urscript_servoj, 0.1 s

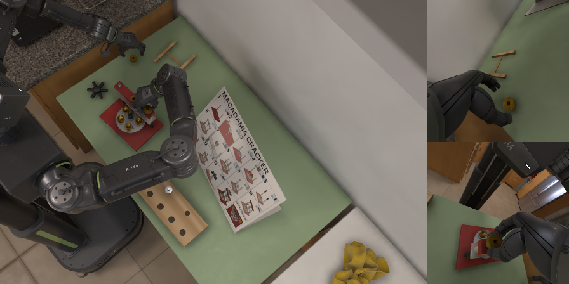R joints 99 28 -110 91 136 -77 -100, 429 -63 179, 0 1 -100, -86 51 1, 21, tips 13 20 104, 20 54 106, 6 53 105, -9 35 47, -18 35 43. L joints 91 48 -125 93 63 -21 36, 562 208 46, 0 0 -100, -86 51 0, 57, tips 12 -4 104, 20 -74 105, 6 -74 105, -8 -34 55, -18 -33 50. Torso joints 741. Base. Camera 155 -612 1550, 25 21 -94, 74 -67 4
servoj([1.7231, 0.4963, -1.9263, 1.5903, 2.3746, -1.3370, -1.7395]) # right
rq_move(187) # right
set_thumb([0.013, 0.020, 0.104]) # right
set_index([0.020, 0.054, 0.106]) # right
set_middle([0.006, 0.053, 0.105]) # right
set_ring([-0.009, 0.035, 0.047]) # right
set_little([-0.018, 0.035, 0.043]) # right
servoj([1.5954, 0.8302, -2.1890, 1.6315, 1.1046, -0.3710, 0.6311]) # left
rq_move(75) # left
set_thumb([0.012, -0.004, 0.104]) # left
set_index([0.020, -0.074, 0.105]) # left
set_middle([0.006, -0.074, 0.105]) # left
set_ring([-0.008, -0.034, 0.055]) # left
set_little([-0.018, -0.033, 0.050]) # left
set_torso([0.741])
set_base([0.000, 0.000, 0.0000])

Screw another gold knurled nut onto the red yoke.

servoj([1.7157, 0.4942, -1.9274, 1.5884, 2.3684, -1.3318, -1.7409]) # right
rq_move(234) # right
set_thumb([0.015, 0.037, 0.100]) # right
set_index([0.019, 0.044, 0.103]) # right
set_middle([0.005, 0.046, 0.102]) # right
set_ring([-0.009, 0.036, 0.047]) # right
set_thumb([0.012, -0.005, 0.104]) # left
set_ring([-0.008, -0.034, 0.056]) # left
set_base([0.000, 0.000, 0.0004])
